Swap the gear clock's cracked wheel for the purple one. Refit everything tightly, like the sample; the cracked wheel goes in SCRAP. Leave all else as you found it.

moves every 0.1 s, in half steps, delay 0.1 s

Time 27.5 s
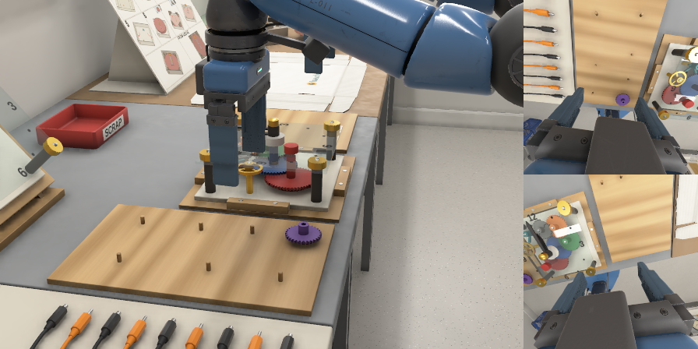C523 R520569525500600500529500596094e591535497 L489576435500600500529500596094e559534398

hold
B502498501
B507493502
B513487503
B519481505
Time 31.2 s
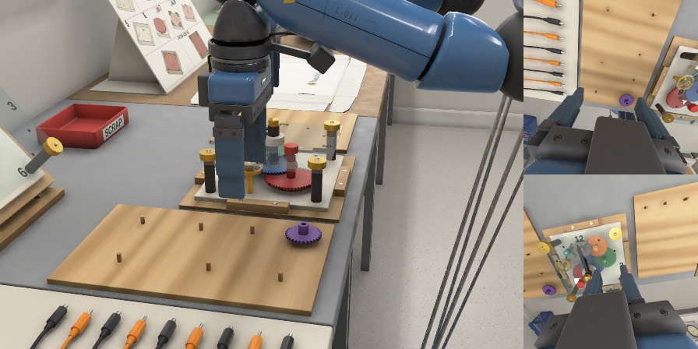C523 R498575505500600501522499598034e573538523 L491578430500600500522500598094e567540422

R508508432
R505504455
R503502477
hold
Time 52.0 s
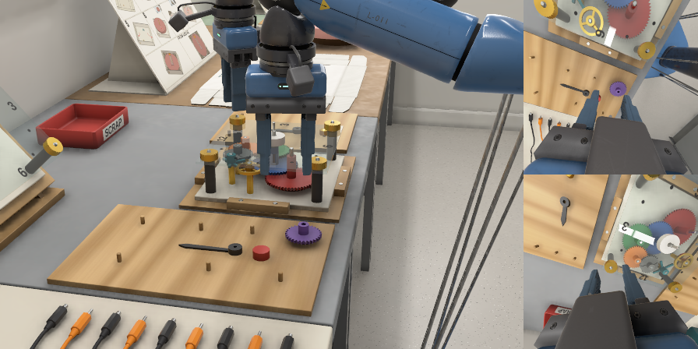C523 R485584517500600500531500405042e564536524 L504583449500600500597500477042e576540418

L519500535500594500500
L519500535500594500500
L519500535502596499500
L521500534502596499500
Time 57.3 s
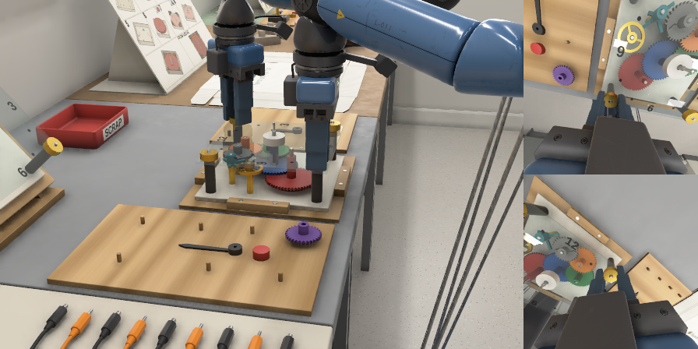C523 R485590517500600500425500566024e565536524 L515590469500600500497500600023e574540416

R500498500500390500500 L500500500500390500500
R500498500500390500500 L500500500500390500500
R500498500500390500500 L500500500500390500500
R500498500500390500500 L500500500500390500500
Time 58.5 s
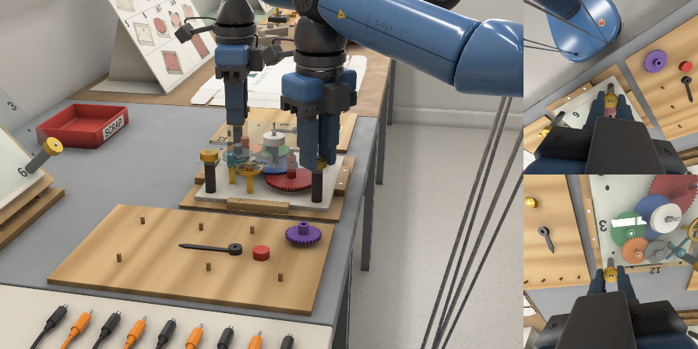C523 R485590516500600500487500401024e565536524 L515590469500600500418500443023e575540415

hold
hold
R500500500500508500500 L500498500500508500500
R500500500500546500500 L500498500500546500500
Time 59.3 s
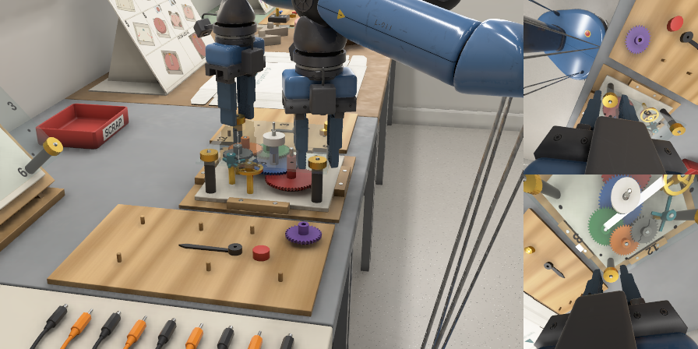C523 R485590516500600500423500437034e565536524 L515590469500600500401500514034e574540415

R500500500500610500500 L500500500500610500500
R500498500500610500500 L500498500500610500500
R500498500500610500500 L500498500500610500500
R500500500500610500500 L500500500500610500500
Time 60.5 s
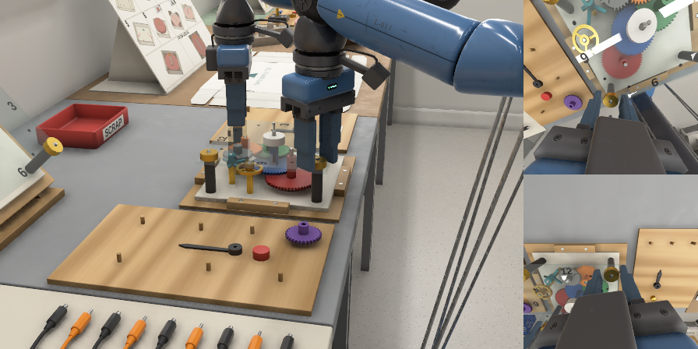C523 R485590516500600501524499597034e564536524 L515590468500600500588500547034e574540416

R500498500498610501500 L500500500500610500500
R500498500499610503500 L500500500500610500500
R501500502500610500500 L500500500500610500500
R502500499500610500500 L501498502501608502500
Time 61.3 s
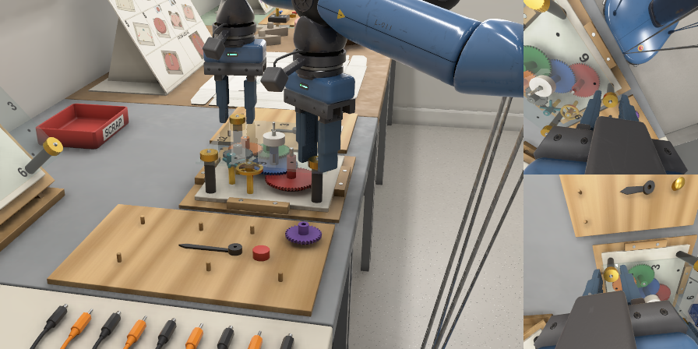C523 R485590516500600500594500466034e565536524 L515590469500600500539500408034e574540416

R500498500500608500500 L500500500500610500500
R500500500500610500500 L500500500500610500500
R500500500501602502500 L500498500501602502500
R500500500501564502500 L500498500501564502500
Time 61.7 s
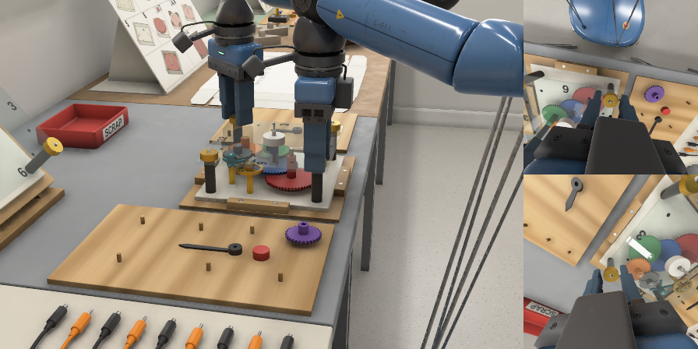C523 R485590516500600500540500409034e565536524 L515590469500600500460500408034e574540415

R502500499500522500500 L500500500500522500500
hold
R500498500500500500466 L500500500500498500466
hold
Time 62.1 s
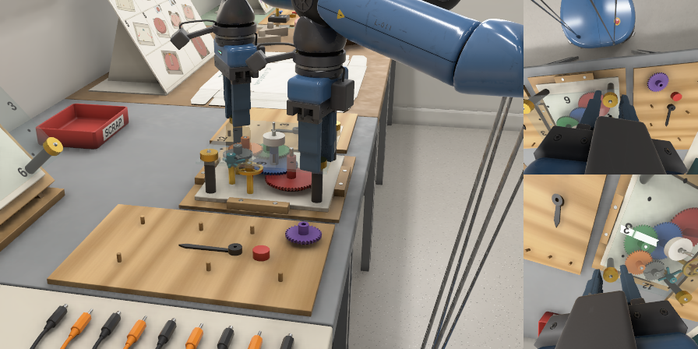C523 R485590516500600500531500405034e565536524 L515590469500600500451500413034e574540416

L502500499500500500500
hold
hold
hold
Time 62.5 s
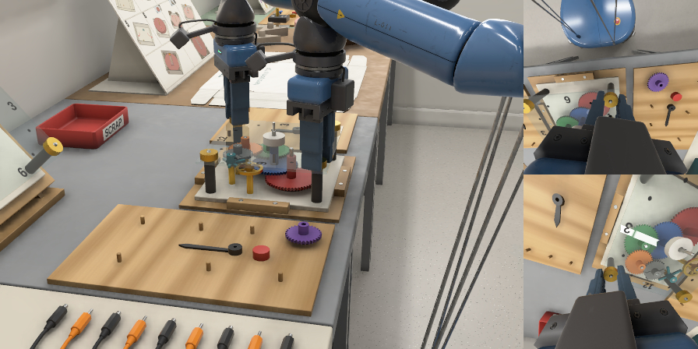C523 R485590516500600500531500405025e565536524 L515590469500600500451500413025e574540415

hold
hold
R500500500500454500500 L500500500500454500500
R500500500500406500500 L500498500500408500500
R500500500500392500500 L502498499500392500500
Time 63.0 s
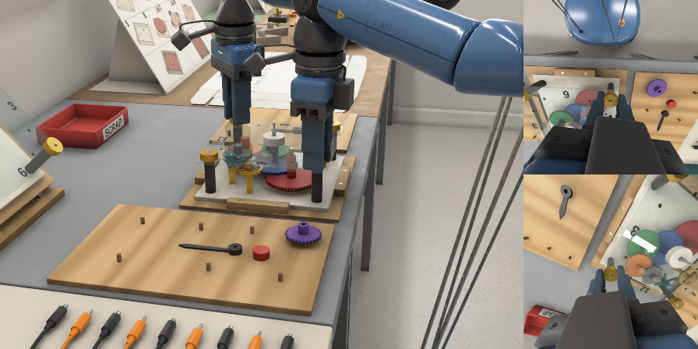C523 R485590516500600500561500421024e565536524 L515590468500600500483500401025e574540415

R500500500500392500500 L502500499500390500500
R500500500500390500500 L501498502500390500500
R500500500500390500500 L501498502500390500500
R500500500500390500500 L500498500500390500500
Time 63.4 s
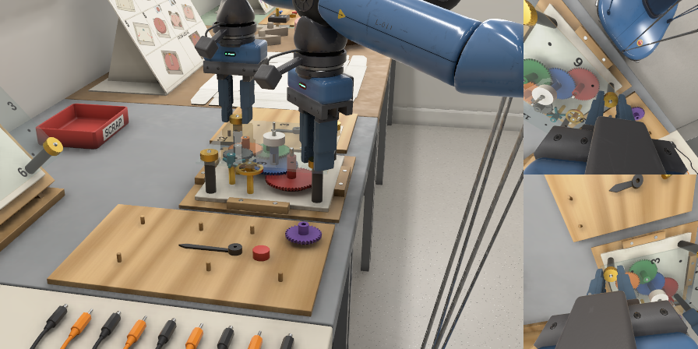C523 R485590516500600500600500492024e565536524 L515590468500600500562500421025e575540415

R500500500500390500500 L500498500500390500500
R500500500500390500500 L500498500500390500500
R500500500500390500500 L500500500500390500500
R500500500500390500500 L498498501500390500500
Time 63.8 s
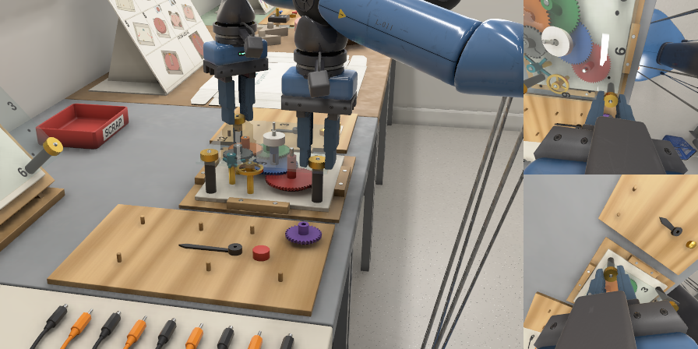C523 R485590516500600500573500568024e565536524 L515590468500600500600500493025e575540415

R500500500502390499500 L498498501500390500500
R500500500502390499500 L498498501500390500500
R500500500500390500500 L498498501500390500500
R500500500500390500500 L498498501500390500500
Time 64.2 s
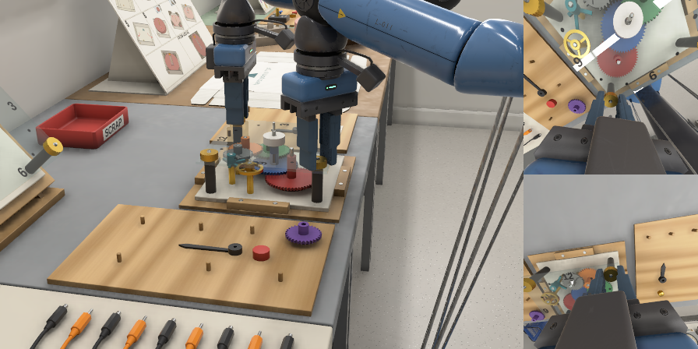C523 R485590516500600500498500600024e565536524 L515590468500600500572500569025e574540416

R500500500500390500500 L498500501501390502500
R500500500500390500500 L498500501501390502500
R500500500502390499500 L498498501500390500500
R500500500502390499500 L498498501500390500500
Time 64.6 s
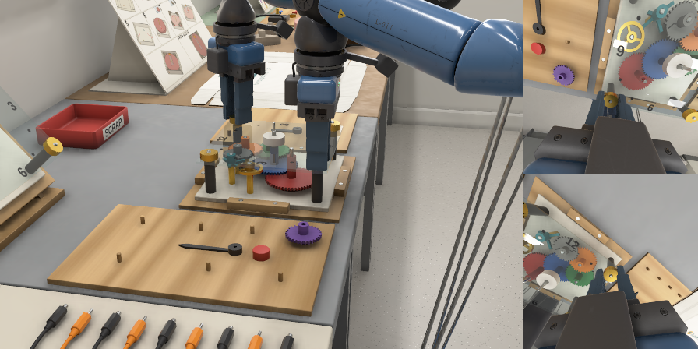C523 R485590517500600500425500566024e565536524 L515590469500600500497500600025e574540416

R500500500500390500500 L497498499501390502500
R502500499500390500500 L497498499501390502500
R502500499500390500500 L500500500500390500500
R502500499500390500500 L500500500500392500500
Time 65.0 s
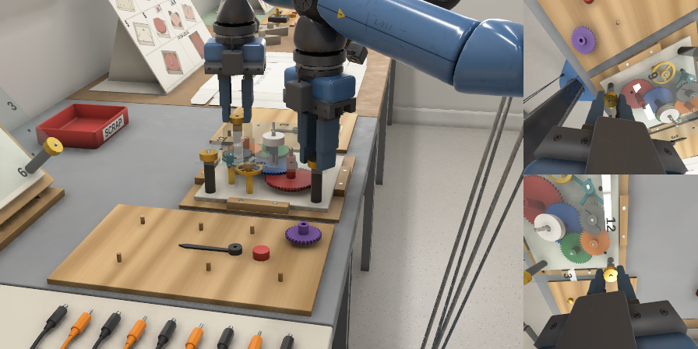C523 R485590517500600500401500488024e565536524 L515590469500600500424500565025e574540416

R502500499500390500500 L500498500500390500500
R502500499500392500500 L500498500500390500500
R502500499500392500500 L500498500500390500500
R502500499500390500500 L500498500500390500500
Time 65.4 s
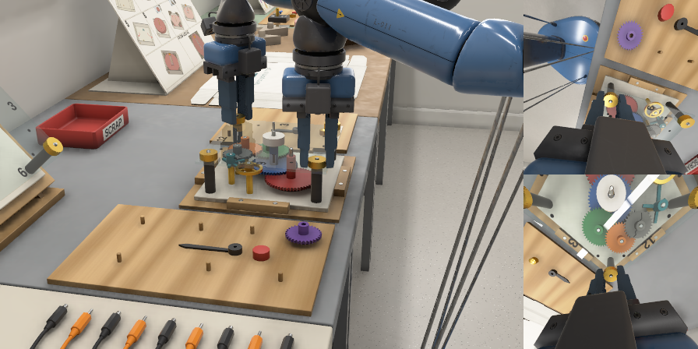C523 R485590517500600500433500425024e565536524 L515590469500600500400500498025e574540416

R502500499500396500510 L502500499500398500510
R500500500500436500500 L502500499500438500500
R500500500500478500500 L502500499500478500500
hold
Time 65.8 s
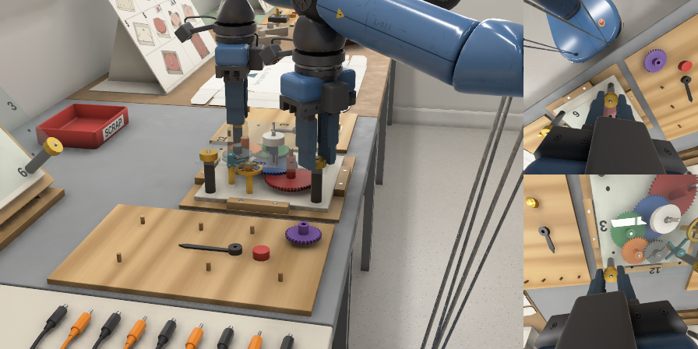C523 R485590516500600500488500401034e565536524 L515590468500600500418500442031e574540416

hold
hold
R500498500500508500500 L500498500500508500500
R500498500500546500500 L500498500500546500500
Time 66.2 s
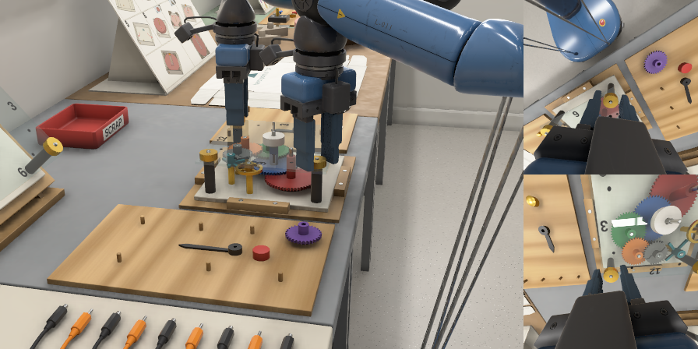C523 R485590516500600500487500401034e565536524 L515590468500600500418500443035e574540415

R500500500500588500500 L500500500500588500500
R500500500500606500500 L500500500500606500500
R500500500500610500500 L500500500500610500500
R500500500500610500500 L501500502500610500500
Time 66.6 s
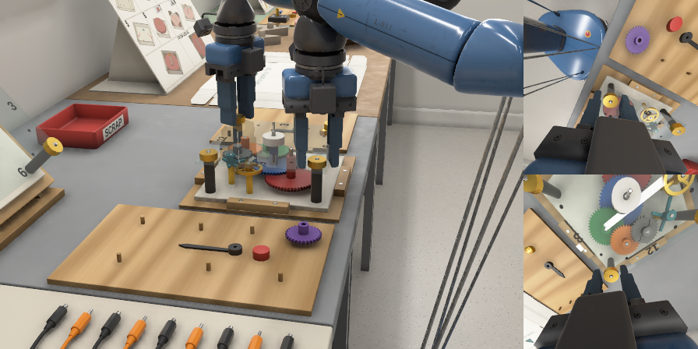C523 R485590516500600500423500437034e565536524 L515590468500600500401500514035e574540416

R500500500500610500500 L501500502500610500500
R500498500500610500500 L500498500500610500500
R500498500500610500500 L499498498500610500500
R500500500500610500500 L500500500500610500500
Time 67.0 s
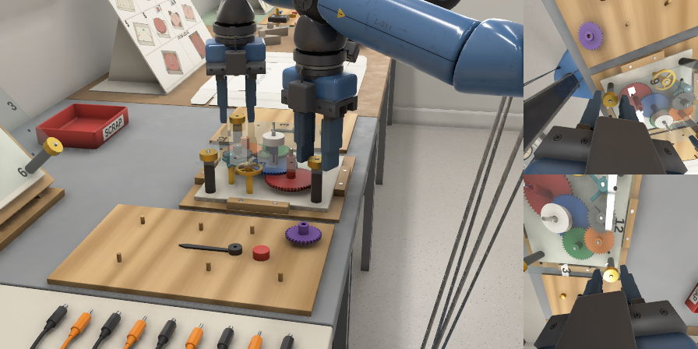C523 R485590516500600500401500515034e565536524 L515590469500600500444500583035e574540416

R500500500500610500500 L500500500500608500500
R500500500500608500500 L500500500500608500500
R500498500500608500500 L500500500500610500500
R502498499500610500500 L502500499500610500500
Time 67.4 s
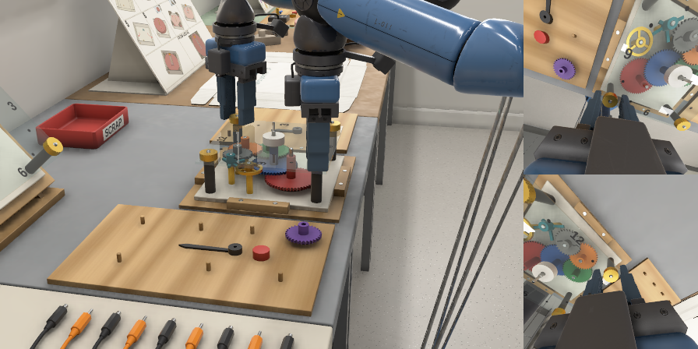C523 R485590516500600500444500583034e565536524 L515590469500600500524500597035e574540416

R500500500500610500500 L502500499500610500500
R500500500500610500500 L500498500500610500500
R500500500500610500500 L500498500500610500500
R500500500500610500500 L500500500500610500500
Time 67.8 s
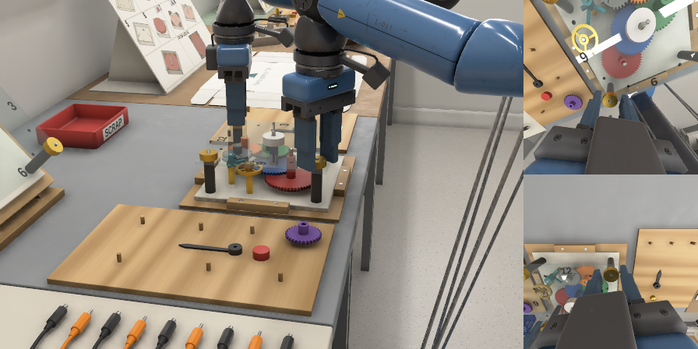C523 R485590516500600500525499597034e564536524 L515590468500600500588500547035e574540415

R500500500498610501500 L500500500500610500500
R500498500499610503500 L500500500500610500500
R502498499500610500500 L500500500498608501500
R502500499500608500500 L500500500498608501500
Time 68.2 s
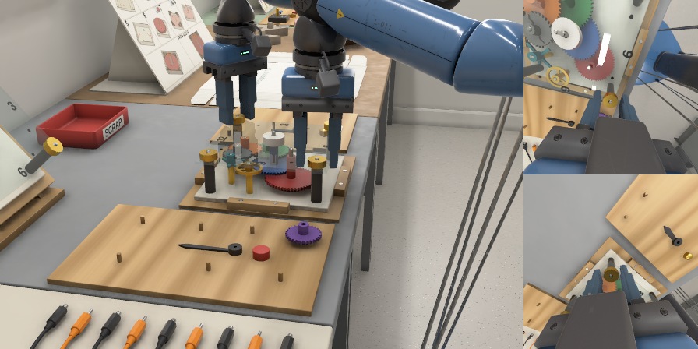C523 R485590516500600500588500547034e565536524 L515590468500600500594500467035e574540416

R500500500500608500500 L500498500500610500500
R500500500500610500500 L500498500500610500500
R500500500500610500500 L500500500500610500500
R500500500500610500500 L500500500500610500500
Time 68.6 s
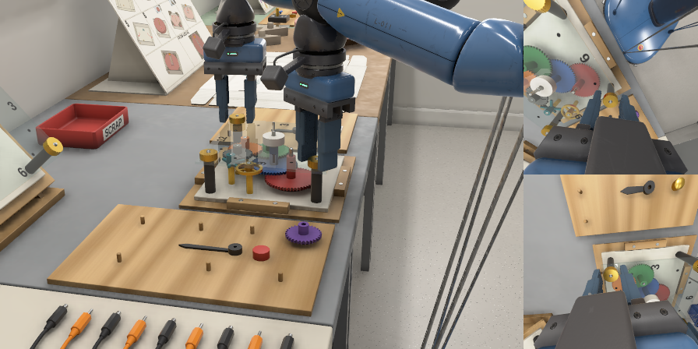C523 R485590516500600500597500476034e565536524 L515590469500600500548500412035e574540416

R500498500500610500500 L500500500500610500500
R501498502500610500500 L500500500500610500500
R500500500501602502500 L500500500500602500500
R500500500501564502500 L500500500500562500500
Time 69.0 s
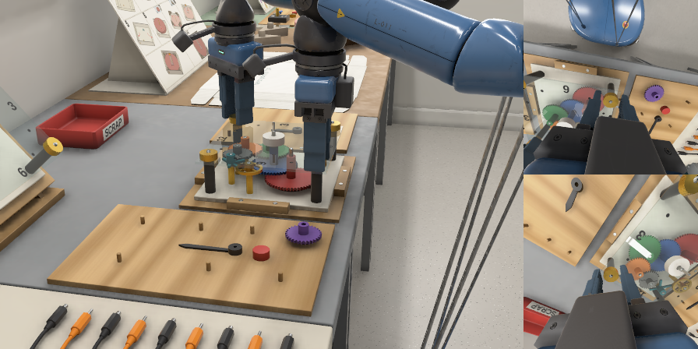C523 R485590516500600500540500408034e565536524 L515590469500600500460500409035e574540416

R500500500500522500500 L502498499500522500500
hold
R500498500500500500466 L500500500500500500465
hold
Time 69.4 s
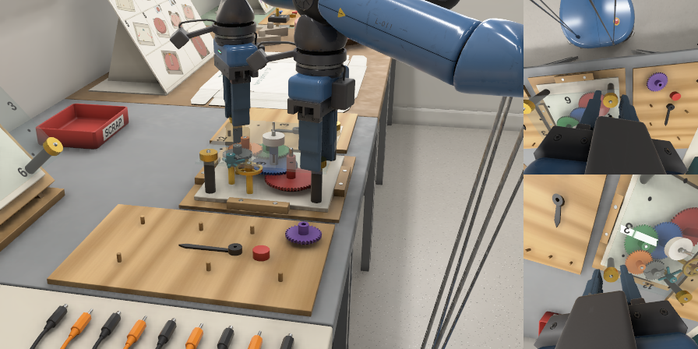C523 R485590516500600500531500405034e565536524 L515590468500600500451500413035e574540415

hold
hold
hold
hold
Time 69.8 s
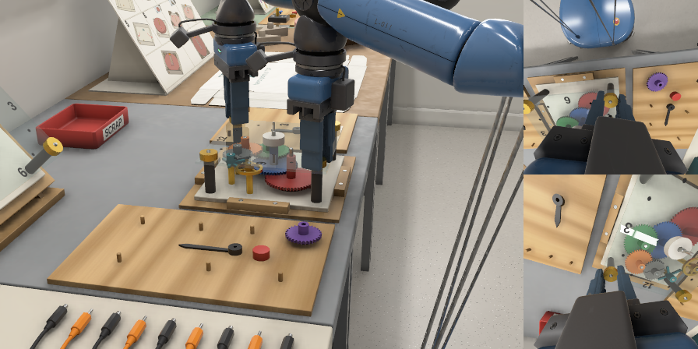C523 R485590516500600500531500405025e565536524 L515590468500600500451500413024e574540416

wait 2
R502500499500452500500 L500498500502452499500
R502500499500406500500 L500498500500406500500
R502500499500392500500 L500498500500392500500
R502500499500392500500 L501498502501392502500
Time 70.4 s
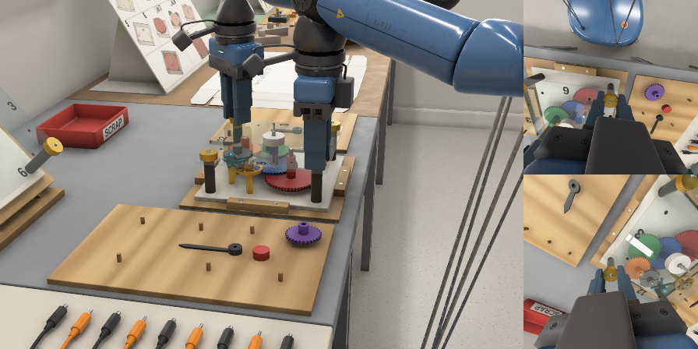C523 R485590516500600500569500428025e565536524 L515590468500600500494500400024e574540416

R500500500500390500500 L500498500500390500500
R500500500500390500500 L500498500500390500500
R500500500500390500500 L500500500500390500500
R500500500500390500500 L501500502500390500500
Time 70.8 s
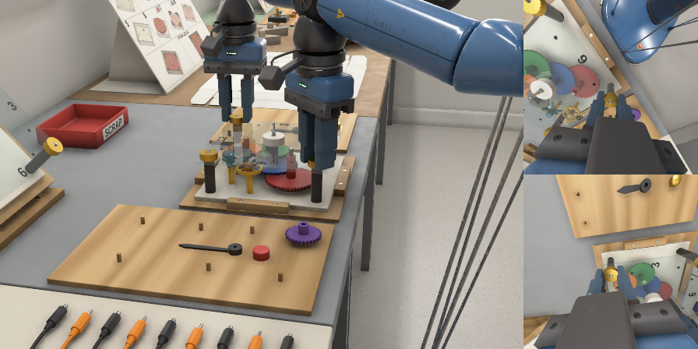C523 R485590516500600500600500502025e565536524 L515590468500600500570500428023e574540416

R500500500500390500500 L501500502500390500500
R500500500500390500500 L500500500500390500500
R500500500502390499500 L500500500500390500500
R500500500502390499500 L500500500500390500500
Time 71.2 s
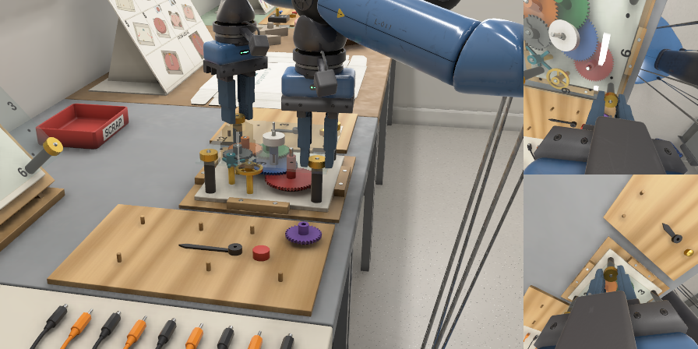C523 R485590516500600500565500576025e565536524 L515590468500600500600500503023e574540416

R500500500500390500500 L500500500500390500500
R500500500500390500500 L500500500500390500500
R500500500502390499500 L500500500500390500500
R500500500502390499500 L500500500500392500500
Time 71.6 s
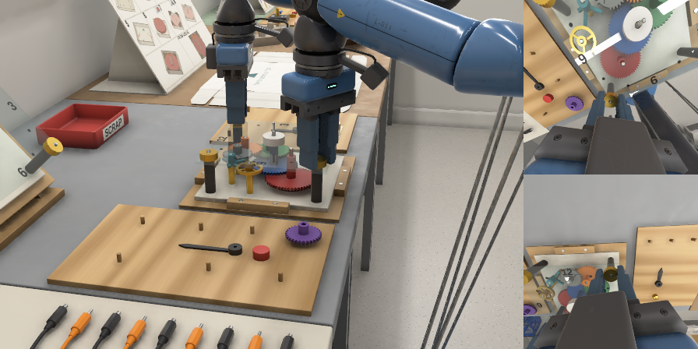C523 R485590516500600500488500599025e565536524 L515590468500600500565500576023e574540416

R500500500500390500500 L500500500500390500500
R500500500500392500500 L500500500500390500500
R500500500500390500500 L500500500500390500500
R500500500500390500500 L500500500500390500500
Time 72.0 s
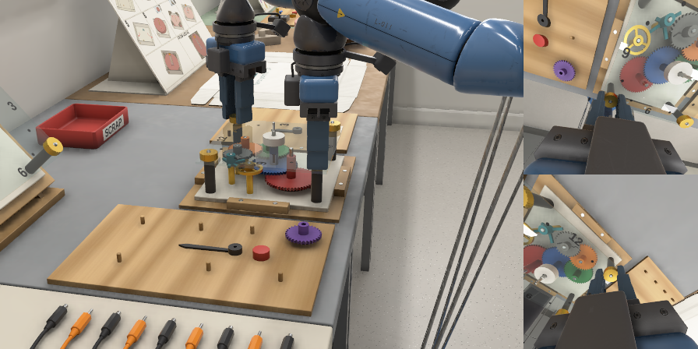C523 R485590517500600500418500558025e565536524 L515590468500600500487500599023e574540416

R500500500500390500500 L500500500500390500500
R502500499500390500500 L500500500500390500500
R502500499500390500500 L500500500500392500500
R502500499500390500500 L500500500500392500500
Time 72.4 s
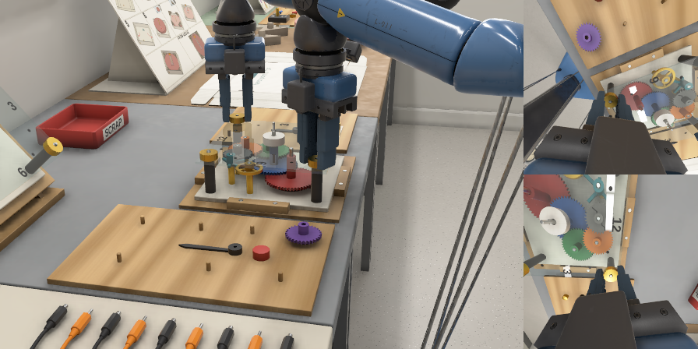C523 R485590517500600500401500488025e565536524 L515590468500600500424500565023e574540415

R502500499500390500500 L500500500500390500500
R502500499500390500500 L500500500500390500500
R502500499500390500500 L500500500500390500500
R502500499500398500510 L500500500500398500511
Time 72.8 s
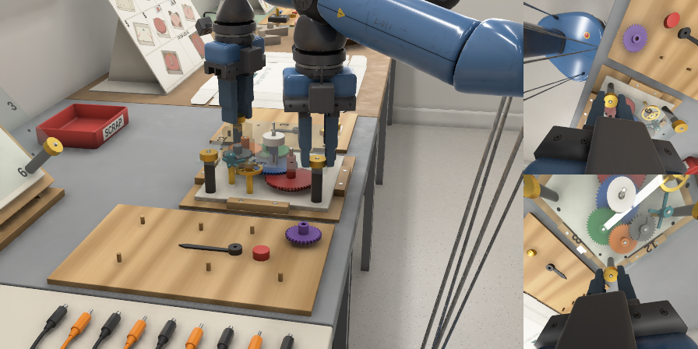C523 R485590516500600500451500413025e565536524 L515590468500600500403500478023e574540415

R502500499500438500509 L500500500500436500500
R502500499500478500500
L500500500500496500500
hold
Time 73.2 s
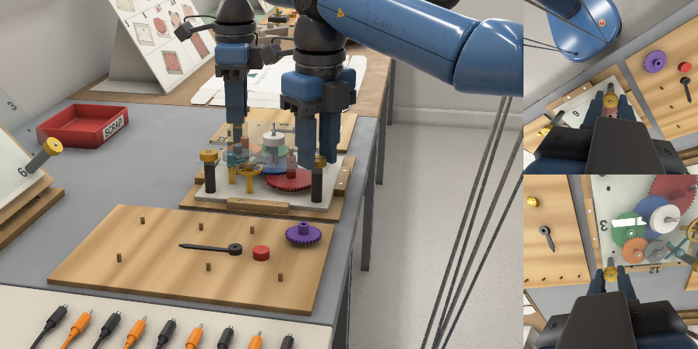C523 R485590516500600500488500401034e565536524 L515590469500600500418500442034e574540416

hold
R500500500500508500500 L500498500500508500500
R498500501500546500500 L500498500500546500500
R498500501500588500500 L500500500500588500500
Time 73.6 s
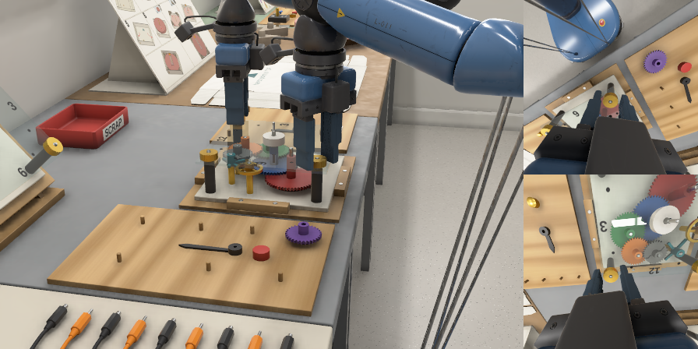C523 R485590516500600500481500402034e565536524 L515590468500600500415500448034e574540416

R500500500500606500500 L500500500500608500500
R500498500500610500500 L502500499500610500500
R500498500500610500500 L502500499500608500500
R500500500500610500500 L500500500500610500500
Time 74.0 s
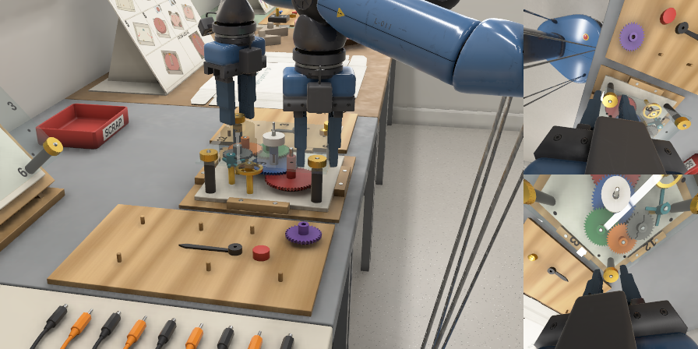C523 R485590516500600500416500445034e565536524 L515590468500600500403500524034e574540415

R502500499500610500500 L500500500500610500500
R502500499500610500500 L500500500500610500500
R500500500500610500500 L500498500500610500500
R500500500500610500500 L500498500500610500500
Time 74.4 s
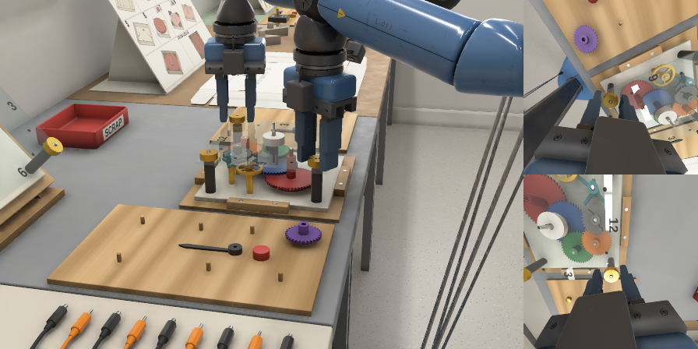C523 R485590516500600500403500525034e565536524 L515590468500600500453500588034e574540415

R500498500500608500500 L500500500500610500500
R500498500500608500500 L501500502500610500500
R500500500500610500500 L501500502500610500500
R500500500500610500500 L500500500500608500500
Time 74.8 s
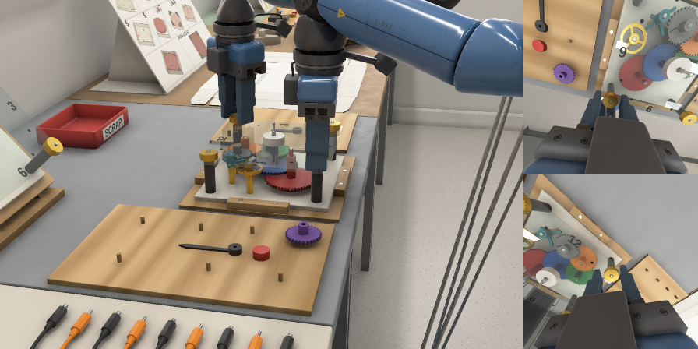C523 R485590516500600500453500588034e565536524 L515590469500600500534500594034e574540415

R500500500500610500500 L500500500500608500500
R500500500500610500500 L500500500500610500500
R500500500500610500500 L500498500498610501500
R500498500500610500500 L500498500498610501500
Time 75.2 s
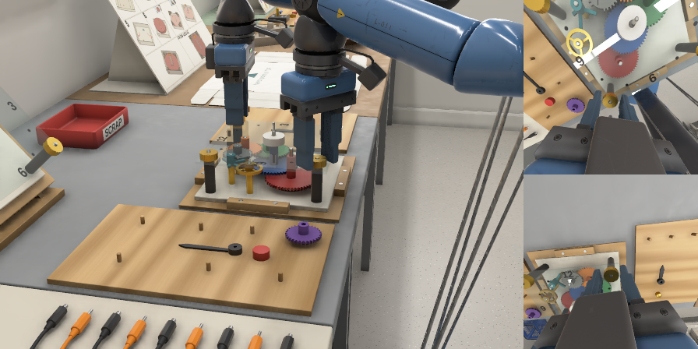C523 R485590516500600500534500594034e565536524 L515590469500600500592500538034e574540416

R500498500500610500500 L500500500500610500500
R500500500500610500500 L502500499500610500500
R500500500501610502500 L502500499500610500500
R500498500501608502500 L500500500500610500500
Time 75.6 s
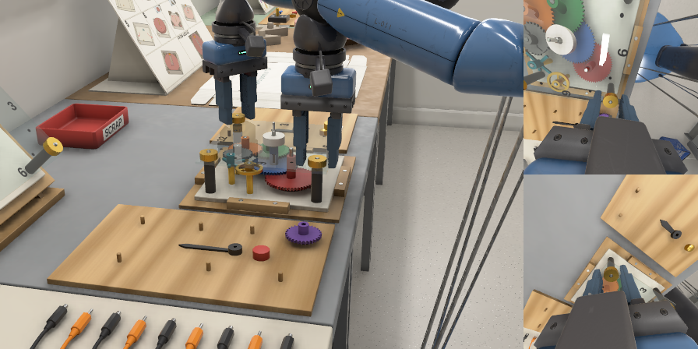C523 R485590516501600500588499547034e564536524 L515590469500600500594500467034e574540415

R503500501498608501500 L500500500500608500500
R501500502498610501500 L500498500500608500500
R500500500500610500500 L500498500500610500500
R500500500500610500500 L500500500500610500500
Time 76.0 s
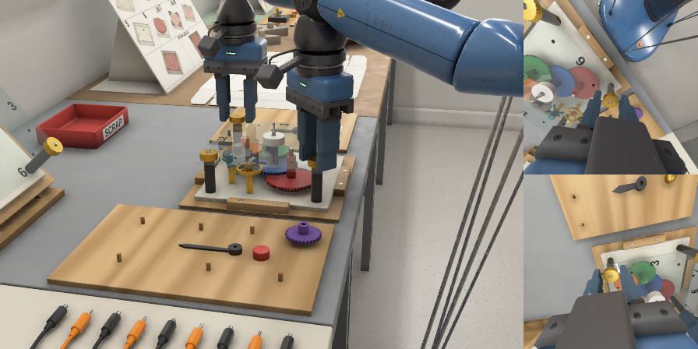C523 R485590517500600500590500457034e565536524 L515590469500600500529500404034e574540416

R500500500500610500500 L500500500500610500500
R500498500500602500500 L500500500500602500500
R502498499500564500500 L500500500500564500500
hold
